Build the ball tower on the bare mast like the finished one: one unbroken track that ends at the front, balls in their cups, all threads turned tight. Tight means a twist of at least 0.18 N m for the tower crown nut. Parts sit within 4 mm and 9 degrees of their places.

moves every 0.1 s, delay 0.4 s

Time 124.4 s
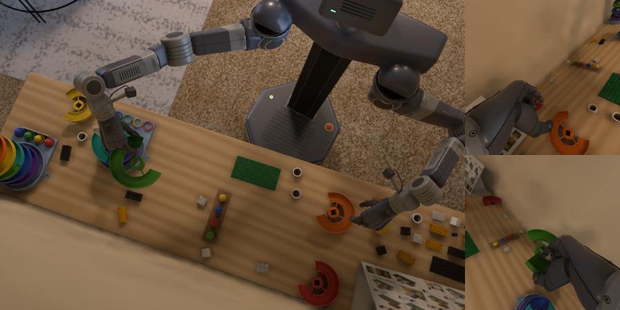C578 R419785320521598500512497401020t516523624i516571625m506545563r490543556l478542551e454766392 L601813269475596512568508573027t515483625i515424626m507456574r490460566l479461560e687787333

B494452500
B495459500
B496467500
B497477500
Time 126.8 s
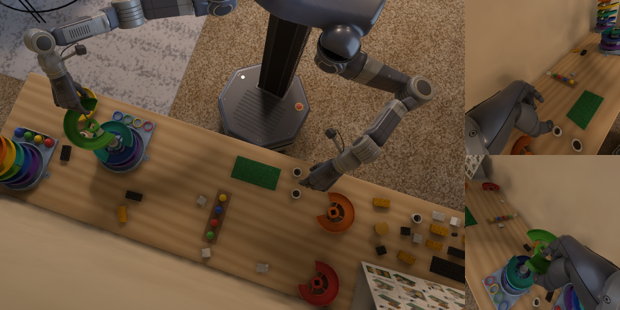C578 R379786352516599499515496401020t516523624i516571625m506545563r490543556l478542551e413770426 L561813299475596512568508573027t515483625i515424626m507456574r490460566l479461560e646787363

R501508502t502519495
R501509501
R500509500
R500509501
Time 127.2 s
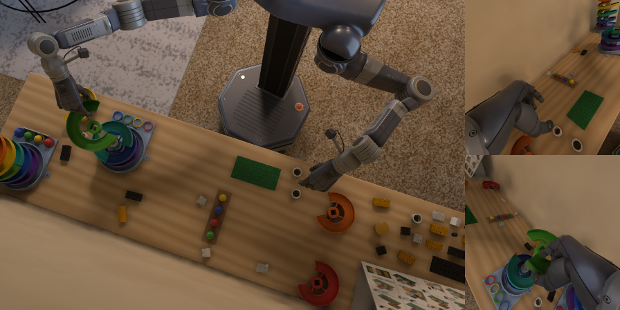C578 R379790352517599499515497401020t516523624i516571625m506545563r490543556l478542551e412773427 L560813299475596512568508573027t515483625i515424626m507456574r490460566l479461560e646787363

R501506501
hold
hold
hold
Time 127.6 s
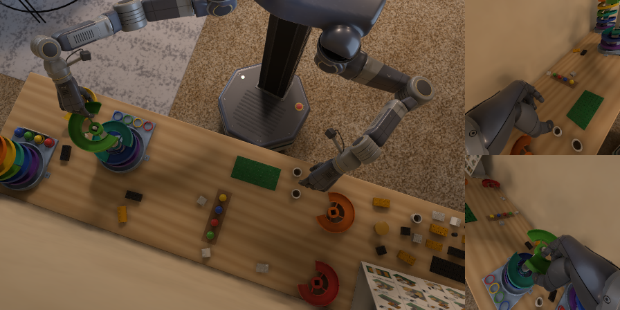C578 R379795352517599499515497401020t517523624i516571625m506545563r490543556l478542551e412776428 L561813299475596512568508573027t515483625i515424626m507456574r490460566l479461560e646787363

hold
hold
R502498501
hold
R501499501
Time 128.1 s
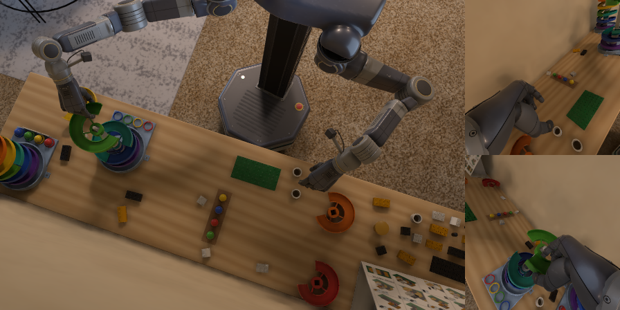C578 R379796352517599499515497401020t517523624i516571625m506545563r490543556l478542551e413778428 L561813299475596512568508573027t515483625i515424626m507456574r490460566l479461560e646787363

hold
hold
R500499501499499499500
R499502501499498498500
